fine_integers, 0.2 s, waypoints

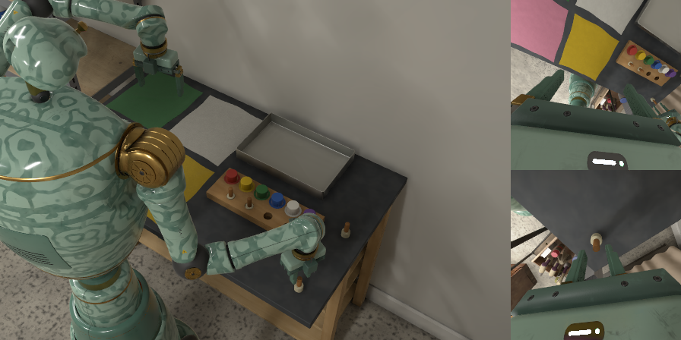R 156 -549 76, -1 1 -100, 77 -64 -1, 35. L 409 -39 389, 0 0 -100, 0 -100 0, 110. Base. Camera -640 -722 1413, 62 24 -75, 36 -93 0
15562,-54934,7595,-28313,-13273,28,3462,40948,-3885,38946,31410,46,-33,11000,0,0,0

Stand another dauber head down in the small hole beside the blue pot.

15777,-55033,6001,-28388,-13312,-93,3062,40992,-3879,38932,31408,48,-32,11000,-24,-2,1
